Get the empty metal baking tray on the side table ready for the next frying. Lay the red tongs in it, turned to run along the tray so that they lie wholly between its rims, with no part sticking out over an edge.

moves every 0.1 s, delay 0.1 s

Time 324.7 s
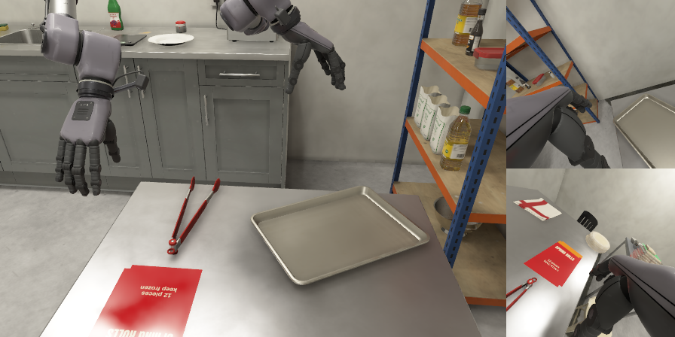C530 R428597415500600500491500400096t515488623i526605624m505606625r484606622l460602603e391506499 L532572463504599487404500473096t515512623i526395624m505394625r484394622l460398603e499545541

hold
B502499494
B506495479
B511490461
B515486449
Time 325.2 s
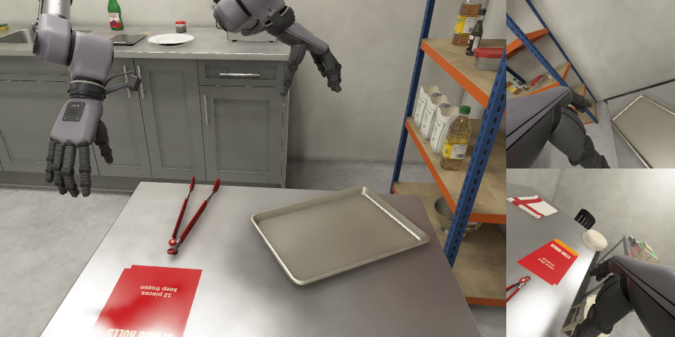C530 R417598413500600500485500401096t515488623i526605624m505606625r484606622l460602603e385506499 L524572455503599487402500479096t515512623i526395624m505394625r484394622l460398603e495545535

B516486447
B514489455
B509493471
hold
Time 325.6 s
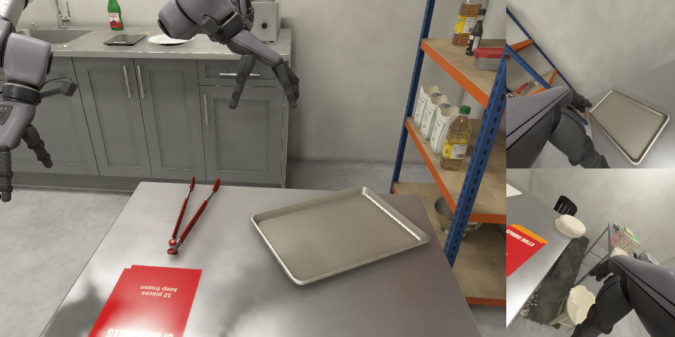C530 R389597409500600500473500404096t515488623i526605624m505606625r484606622l460602603e369506499 L500572437501599487400500491096t515512623i526395624m505394625r484394622l460398603e483545520

hold
hold
hold
hold
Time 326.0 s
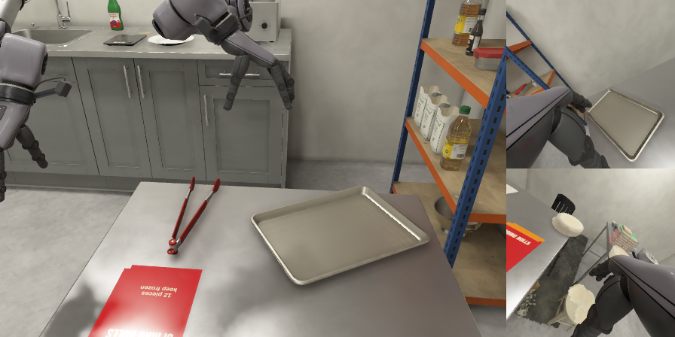C530 R390597410500600500473500404096t515488623i526605624m505606625r484606622l460602603e369506499 L501572437501599487400500491096t515512623i526395624m505394625r484394622l460398603e484545520

hold
L493509500499501499500t500499500i500501500m500501500r500501500l500501500
L485520501498502499500t500496501i500504501m500505500r500505500l501503502
L477530502497504499500t500493501i499507501m500508500r501508500l501505503
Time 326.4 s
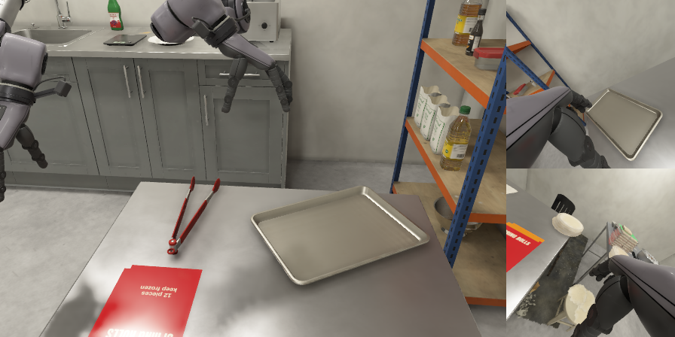C530 R390597410500600500473500404096t515488623i526605624m505606625r484606622l460602603e369506499 L498575437502599485400501493096t515510623i526396625m505395625r484395622l461399604e480546522

L472535502496505498500t500491501i499509501m500510500r501510500l502507504
L468539503495505498500t500489500i499510500m500510500r501510500l502507503
L465541503494505498500t500489500i499510500m500511500r501511500l502507503
L465543503494506498500t500489500i499510500m500511500r501511500l502507502
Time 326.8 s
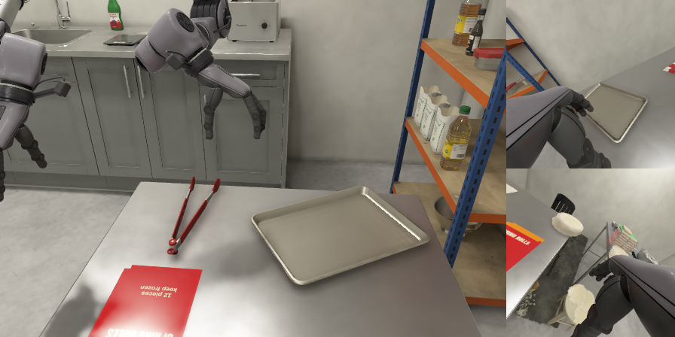C530 R390597410500600500473500404096t515488623i526605624m505606625r484606622l460602603e369506499 L485592438504598479400504500074t515498624i525409626m505408625r485408622l462408608e466549529

L464544502494506499500t500495500i500502500m500502500r500506500l501506502
L466544502494506499500t500483500i499507500m500504500r500505500l501506501
L467545502494506499500t500498500i500501500r500501500
L472542502495505499500t500499500i500503500m500504500r500502500
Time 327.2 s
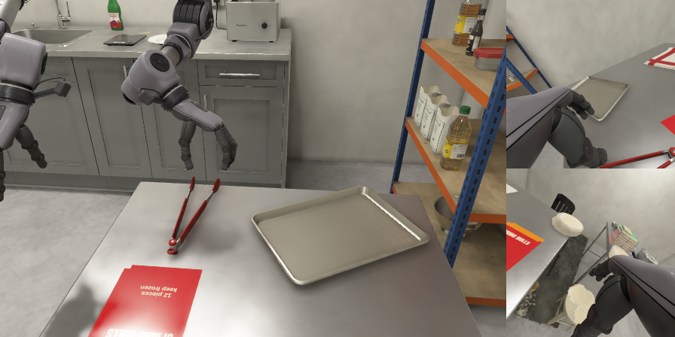C530 R390597410500600500473500404096t515488623i526605624m505606625r484606622l460602603e369506499 L470610438504596471401507509054t515485625i524416626m505414625r486416622l464416610e456549533

L477538501496504499500t500505500i500501500
L486530501496503500500
L492522501
L497512501499501500500
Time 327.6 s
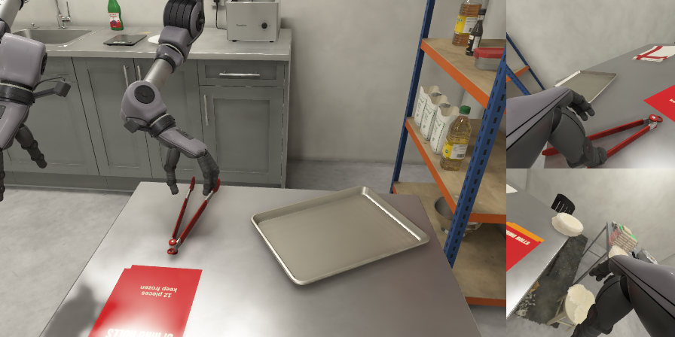C530 R390598410500600500473500404096t515488623i526605624m505606625r484606622l460602603e369506499 L463624438503594466401508513058t515489625i524417626m505416625r486417622l464416610e452548530

hold
hold
hold
hold
hold
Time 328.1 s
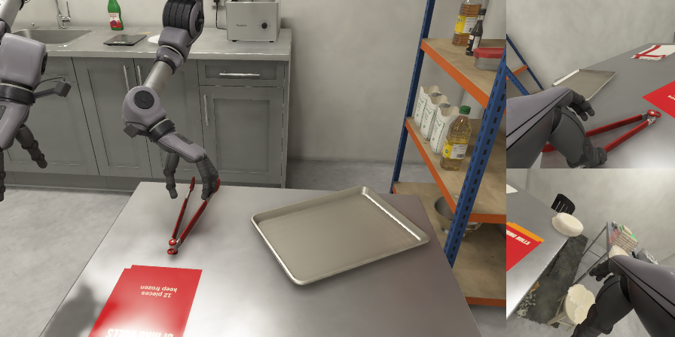C530 R390597410500600500473500404096t515488623i526605624m505606625r484606622l460602603e369506499 L463625438503594466401508513058t515489625i524417626m505416625r486417622l464416610e452548530

L501509498
L501518497
L501520497
L501518499
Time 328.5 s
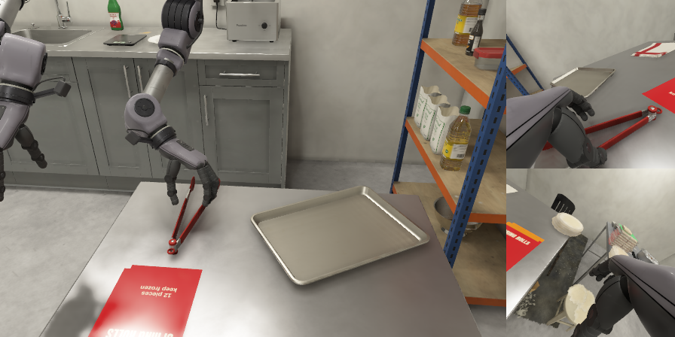C530 R390597410500600500473500404096t515488623i526605624m505606625r484606622l460602603e369506499 L463631437504594466401509513058t515489625i524417626m505416625r486417622l464416610e452547525

L501514500500500501500
L500510500
hold
hold
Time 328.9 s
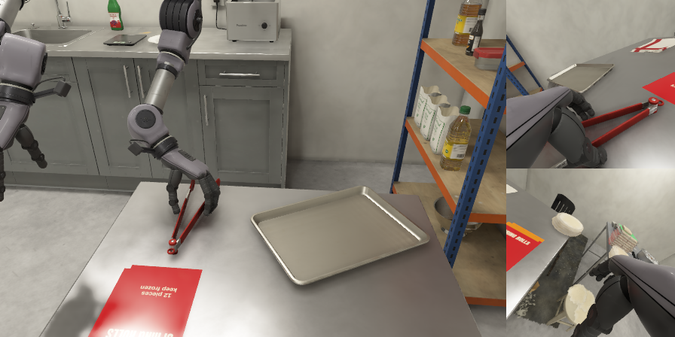C530 R390597410500600500473500404096t515488623i526605624m505606625r484606622l460602603e369506499 L463635437503594466401508513058t515489625i524417626m505416625r486417622l464416610e451546521

hold
Lt500497500i500503500m500504500r500503500l500502500
Lt500495500i500504500m500505500r500505500l501504500
Li500504500m500505500
Lt500496500i500505500m500505500r500505500l501503500
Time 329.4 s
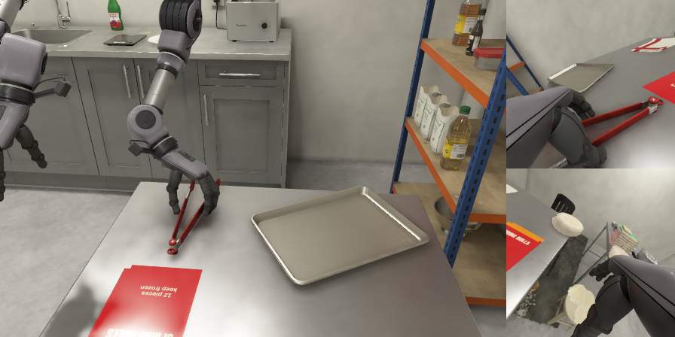C530 R390597410500600500473500404096t515488623i526605624m505606625r484606622l460602603e369506499 L463635437503594466401508513051t515486625i523420626m505420625r486420622l465419610e451546521

Lt500496500i500505500m500505500r500505500l500499500
Lt500496500i499506500m500505500r500505500
Lt500501500i499506500m500505500r500501500
Li499506500m500501500l500499500
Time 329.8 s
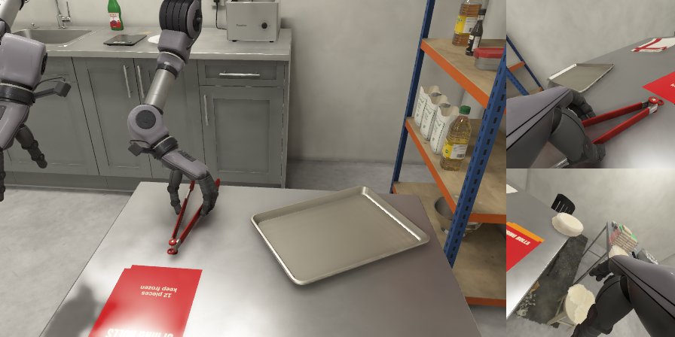C530 R390597410500600500473500404096t515488623i526605624m505606625r484606622l460602603e369506499 L463635437503594466401508513043t515484625i523426626m505425626r487424622l465419610e452546521

Li499507500r500499500
Lt500492499i500504499m500502499r500501500
Lt501477496i499510497m500506498r500503499
Lt503465490i499516495m500509497r500504499l500501500
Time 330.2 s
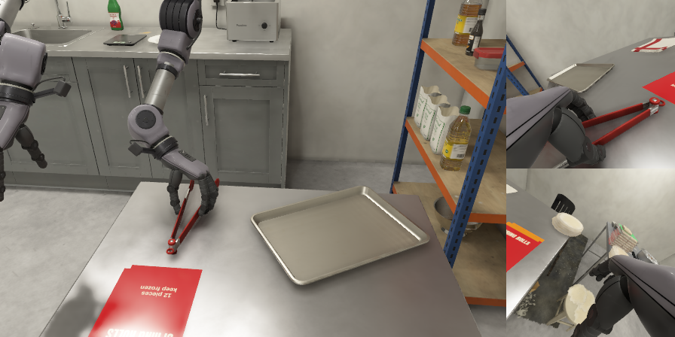C530 R390597410500600500473500404096t515488623i526605624m505606625r484606622l460602603e369506499 L463635437503594466401508513040t515484624i523430626m505427625r487424622l465418610e451546521

Lt503467489i499517494m500509497r500505499
Lt503476491i498519494m500509498
Lt501488496i499518494m500508499r500503500l500501500
Lt501492498i499517495r500503500
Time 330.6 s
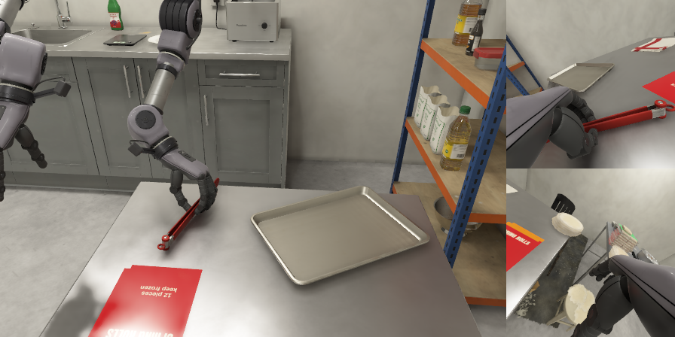C530 R390597410500600500473500404096t515488623i526605624m505606625r484606622l460602603e369506499 L463635437503594466401508513007t515460619i522439623m505436623r487429621l465419610e451546521

Lt501495500i499514496m500506500r500501500
Lt502491498m500505499r500501500
L500497500t503487496m500505499r500501500
L500493500t503484495i499510497m500505499
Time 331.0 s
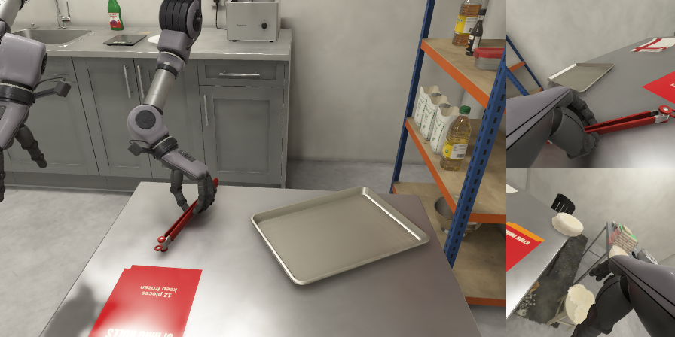C530 R390597410500600500473500404096t515488623i526605624m505606625r484606622l460602603e369506499 L463635437503594466401508513008t514465622i521444624m505440624r487431621l465419610e452546521

L501485501500501500500r500501500
L503476502500503500500i499512496m500506498r500501500
L509472507500507500500t503483494i499514495m500507497r500501500
L517471512500511500500t504480492i499515494m500508497r500502500
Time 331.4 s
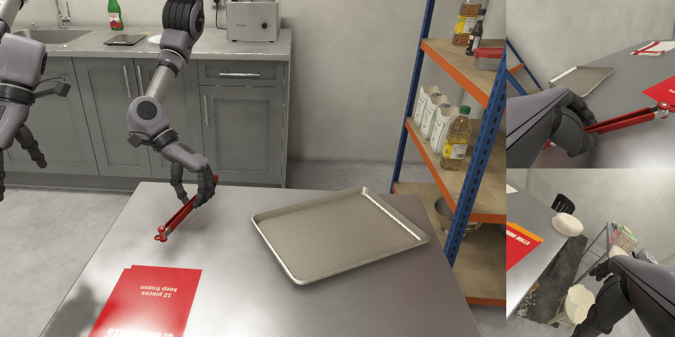C530 R390597410500600500473500404096t515488623i526605624m505606625r484606622l460602603e369506499 L464627438501594466402507516007t514464623i521444625m505440624r487432621l465419610e454548532

L525476518500514499500t505476490i499516493m500508496r500502500l500501500
L529482521499517499500t505474488i499517492m500509495r500503500
L531490522499518500500i499518492m500510495
L532496522500517500500t505474488r500502500l500501500
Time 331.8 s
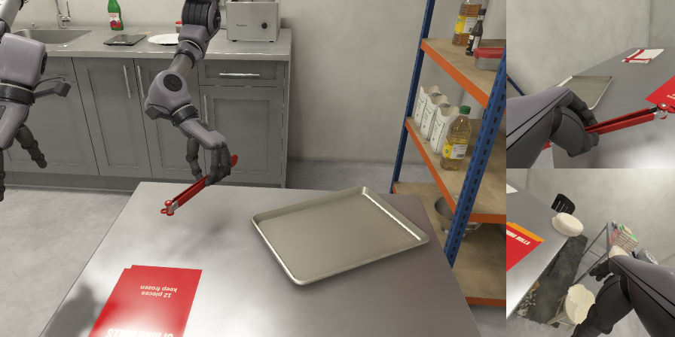C530 R390597410500600500473500404096t515488623i526605624m505606625r484606622l460602603e369506499 L474618446494594466408508538006t514464623i521444625m505441624r488435621l465420610e468549550

L530501521500516500500
L526506519500515500500r500502500
L520510515499512500500
L514512510500509500500
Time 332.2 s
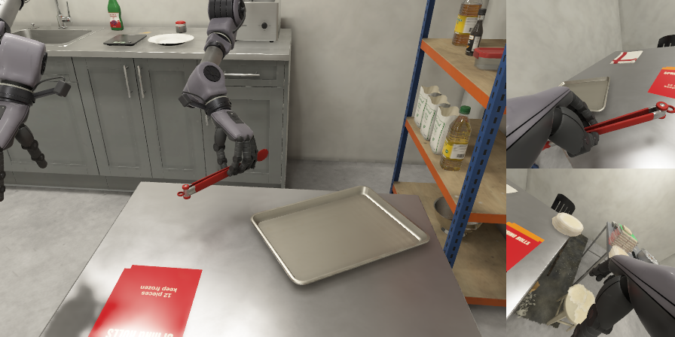C530 R390598410500600500473500404096t515488623i526605624m505606625r484606622l460602603e369506499 L486619455487594469419508558006t514464623i521444625m505441624r488437621l465421610e482546560

L509510507500506500500m500511495r500502500l500501500
hold
hold
L500500499500500500500r500503499l500501500
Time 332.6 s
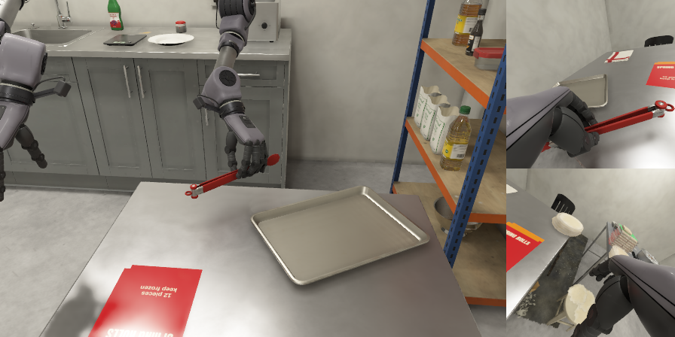C530 R390597410500600500473500404096t515488623i526605624m505606625r484606622l460602603e369506499 L489623458484594469424508564006t515464623i521444625m505442624r488438621l465422610e486545561

hold
hold
L500499500
hold
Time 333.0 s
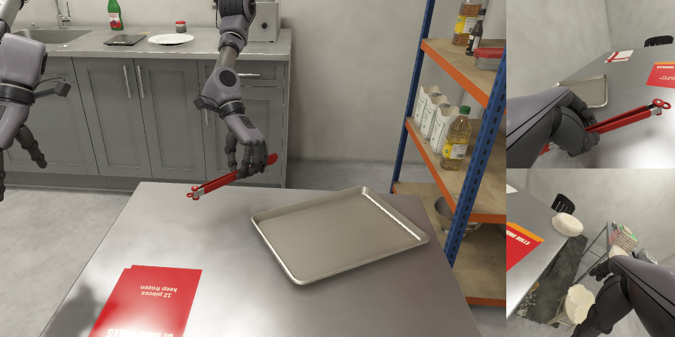C530 R390597410500600500473500404096t515488623i526605624m505606625r484606622l460602603e369506499 L489623457484594469424508564006t515464623i521444625m505442624r488440620l465422610e486545561

B498505498
Lt504475489m500511494r500501500l500501500 B495512493
B492521487
B489530482
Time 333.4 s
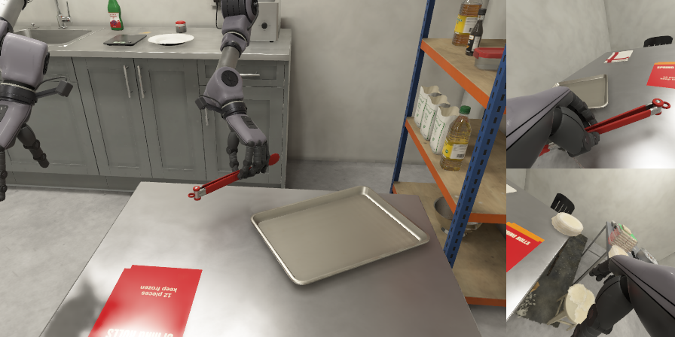C530 R391597411500600500471500404096t515488623i526605624m505606625r484606622l460602603e373506500 L491623457484594470425508566006t515464623i521444625m505442624r488440621l466423610e490545560

B487538478
B484545473
B482552469
B480557466
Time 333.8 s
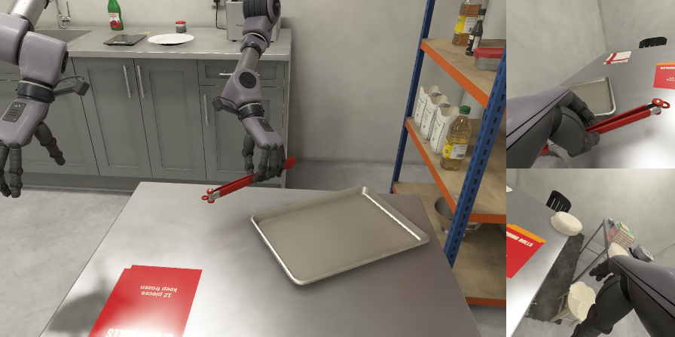C530 R399597414500600500463500407096t515488623i526605624m505606625r484606622l460602603e388506505 L502623452481594471430508571006t515464623i521444625m505442624r488440621l466423610e509545555

B479561464
B478564462
Lt503475489i499517492m500512493r500501500l500501500 B478565461
B478566461
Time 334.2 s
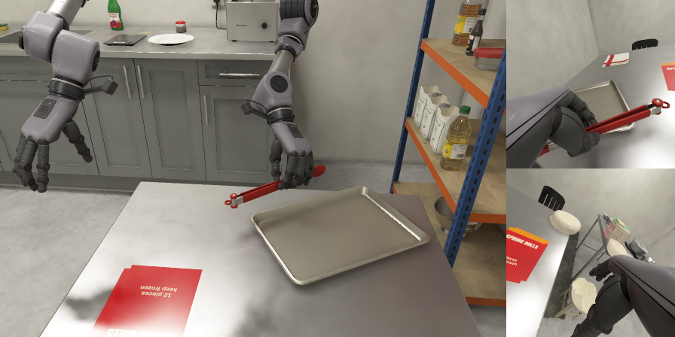C530 R411598418500600500453500412096t515488623i526605624m505606625r484606622l460602603e409506509 L518623444478594473438508578006t515464623i521444625m505442624r488440621l466423610e536545546

B478567460
B478565462
B479561464
B480557466
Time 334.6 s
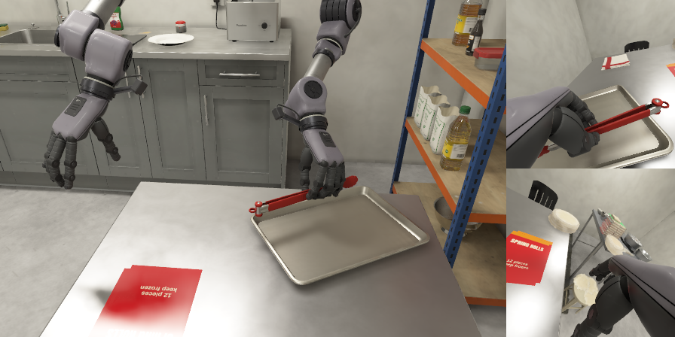C530 R423597420500600500443500418096t515488623i526605624m505606625r484606622l460602603e432506511 L532623433475594476448508585006t515464623i521444625m505443623r488440621l466424610e562545533

B482551470
B485544473
B487538477
B489530482
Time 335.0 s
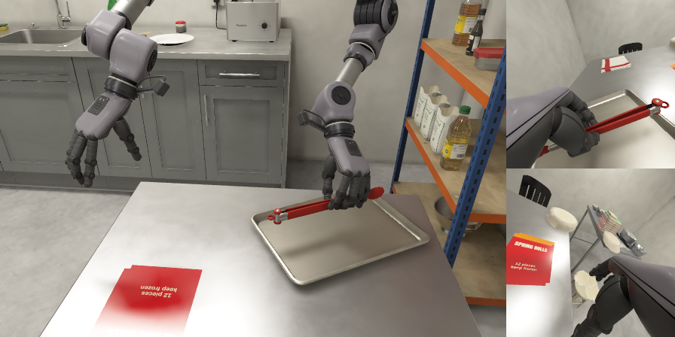C530 R432597420500600500437500422096t515488623i526605624m505606625r484606622l460602603e448506510 L542623425474594478455508589006t515464623i521444625m505443623r488440621l466424610e579545521

B492521487
L499500501t503476490i499517493m500513493r500502499l500501500 B495512492
hold
hold
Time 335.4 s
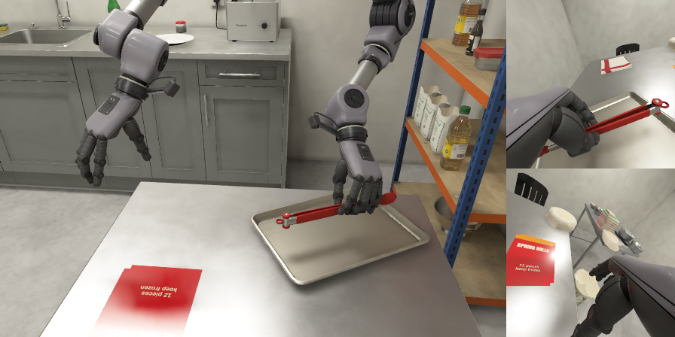C530 R434597421500600500435500424096t515488623i526605624m505606625r484606622l460602603e453506510 L544623422473594479458508590006t515465623i521444625m505443623r488441620l466424610e585545518

hold
hold
hold
hold
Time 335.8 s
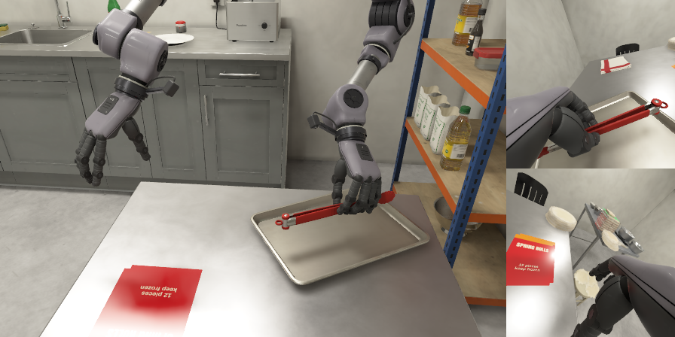C530 R434597421500600500435500424096t515488623i526605624m505606625r484606622l460602603e453506510 L544623422473594479457508590006t515465623i521444625m505443623r488441620l466425610e584545518

L500506500
L501512499
L501516499500499500500t503474489i499515493r499500500l500501500
L501516499
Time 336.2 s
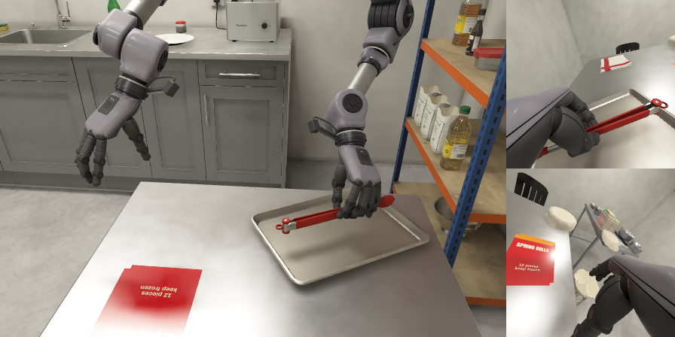C530 R434597421500600500435500424096t515488623i526605624m505606625r484606622l460602603e453506510 L544627422473594479457508590006t515465623i521444625m505443623r488441620l466425610e583546516

L500515500
L500513500
L500509500
L500506500t502475490r500501500l500501500
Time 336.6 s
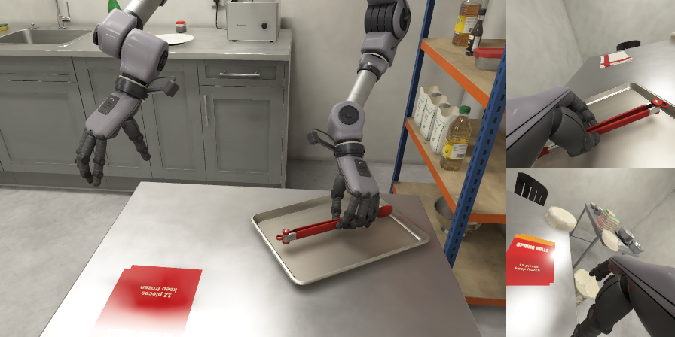C530 R434597421500600500435500424096t515488623i526605624m505606625r484606622l460602603e453506510 L544633422473594478457508590006t515465623i521444625m505443623r488441620l466425610e581547514

L500503500
hold
hold
Lt502481493i499511496m500509495r500501500l500501500
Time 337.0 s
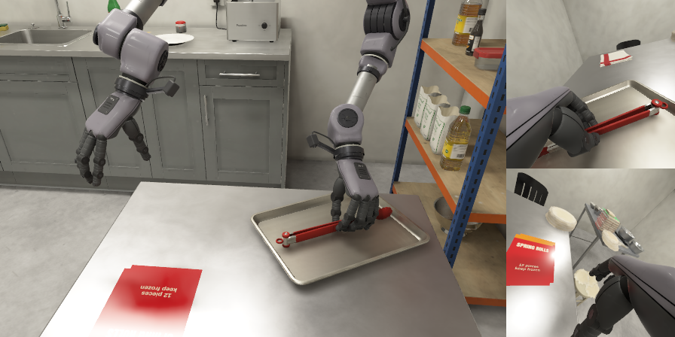C530 R434597421500600500435500424096t515488623i526605624m505606625r484606622l460602603e453506510 L544634422473594479457508590006t515465624i521445625m505444623r488441620l466426610e580547513

Lt501493498i500504499m500503499
Lt500501500i500499500m500499500r500499500l500499500
hold
Li500499500m500499500r500498500l500498500
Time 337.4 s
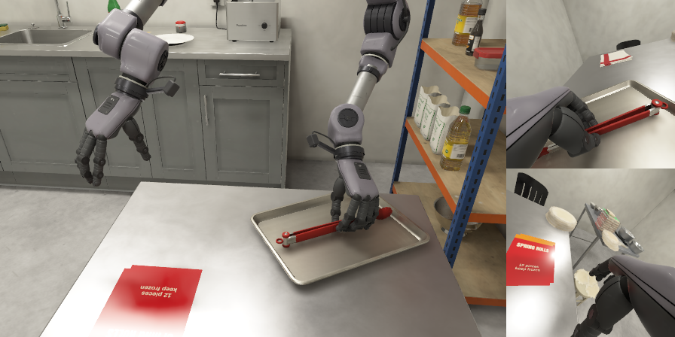C530 R434597421500600500435500424096t515488623i526605624m505606625r484606622l460602603e453506510 L544634422473594478457508590011t515468624i521443625m505441624r488440621l466426610e580547513

Lt500499499r500499500l500498500
Lt500501499i500498499m500498499r500497500l499496500
Lt500505500i501492500m500493500r499494500l499494500
Lt501509500i501486499m500488500r499492500l498491500
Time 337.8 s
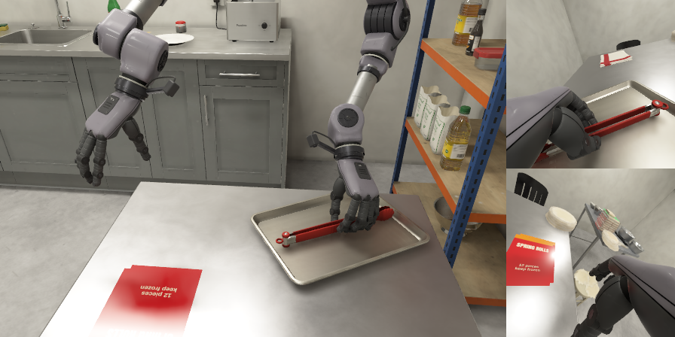C530 R434597421500600500435500424096t515488623i526605624m505606625r484606622l460602603e453506510 L544634422473594479457508590020t514472624i522438625m505437624r488435621l465422610e580547513

Lt501513500i502483499m500485501r499486500l498491500
Lt501514499i502484499m500483500r499488500l498492499
Lt501515499i501489500m500486500r499485499l499493498
Lt500510500i500495501m500494501r499488499l499493498
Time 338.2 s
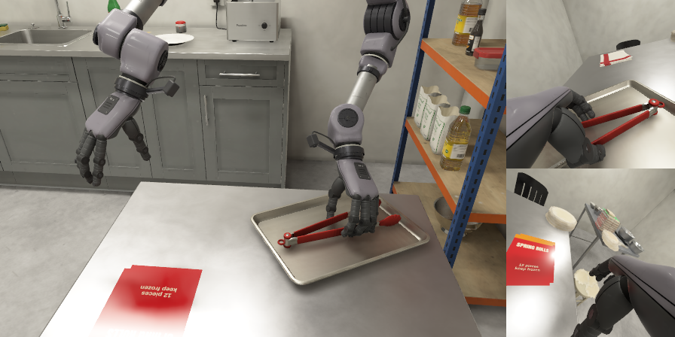C530 R434597421500600500435500424096t515488623i526605624m505606625r484606622l460602603e453506510 L544634422473594479457508590056t515489624i524419624m505417625r486419621l463411609e580547513

Lt500501501m500500501r500496500l499496499
L500499500t500496501r500503501
L500493500m500502500l500501501
L501486500l500501501
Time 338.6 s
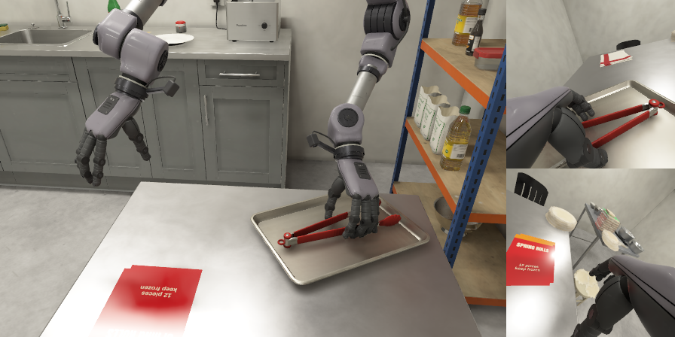C530 R434597421500600500435500424096t515488623i526605624m505606625r484606622l460602603e453506510 L544632422473594479457508590057t516490625i524418625m505417626r486416622l462407608e581547514

L502477502l500502501
L504468503r500501500l500502501
L508459506l500502501
L511455508l501503501
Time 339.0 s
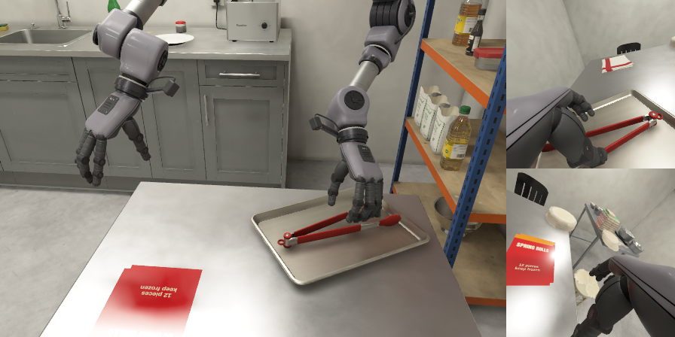C530 R434597421500600500435500424096t515488623i526605624m505606625r484606622l460602603e453506510 L546619424473594479457508590057t516489625i524418625m505418625r486417622l463409609e588544520

L512461509
L510471508l500501500
L506484504l500501500
Ll500502500
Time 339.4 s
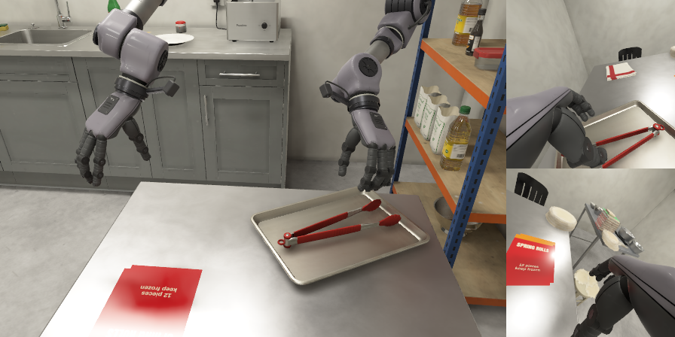C530 R434597421500600500435500424096t515488623i526605624m505606625r484606622l460602603e453506510 L550606427473594479457508590056t516489625i524418625m505418625r486417622l464415610e596540524

L500500500l500499499
Ll500500499
Ll500502499
Ll500499498
Ll499497498
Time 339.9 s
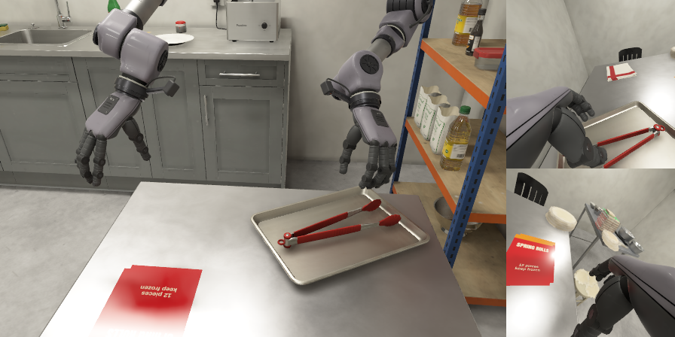C530 R434597421500600500435500424096t515488623i526605624m505606625r484606622l460602603e453506510 L550606427473594479457508590056t516489625i524418625m505418625r486417622l465421612e596539524

hold
hold
hold
hold
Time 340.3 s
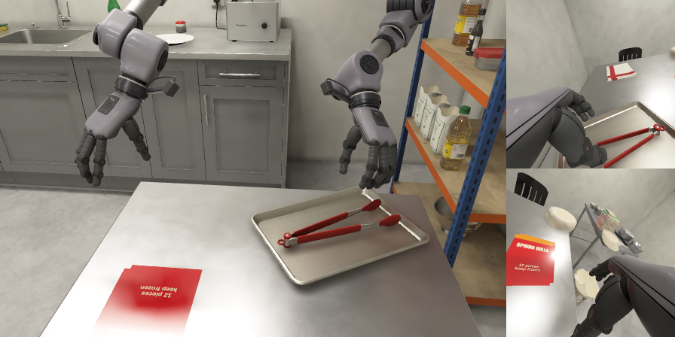C530 R434597421500600500435500424096t515488623i526605624m505606625r484606622l460602603e453506510 L550606427473594479457508590056t516489625i524418625m505418625r486417622l464417609e596539524

hold
hold
hold
hold
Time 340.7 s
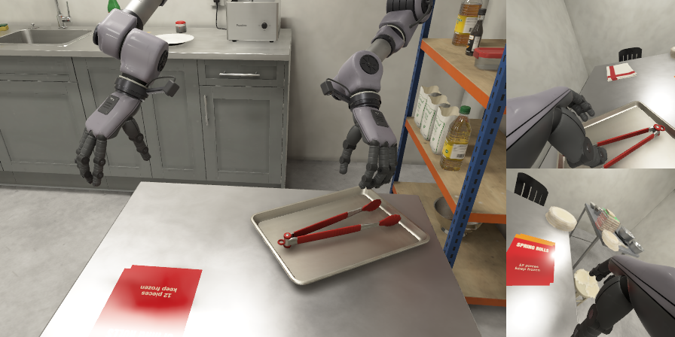C530 R434597421500600500435500424096t515488623i526605624m505606625r484606622l460602603e453506510 L550606427473594479457508590056t516489625i524418625m505418625r486417622l464417609e596539524

hold
hold
hold
hold
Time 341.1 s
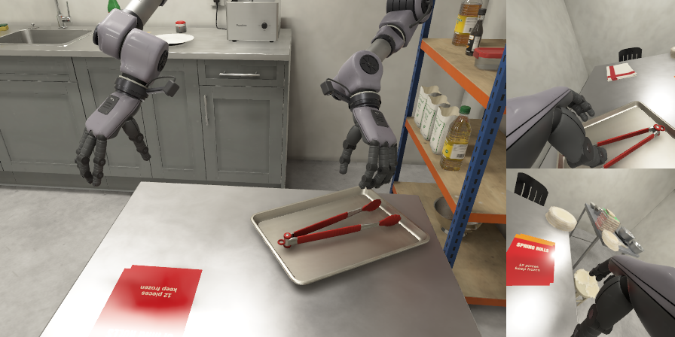C530 R434597421500600500435500424096t515488623i526605624m505606625r484606622l460602603e453506510 L550606427473594479457508590056t516489625i524418625m505418625r486417622l464417609e596539524

done
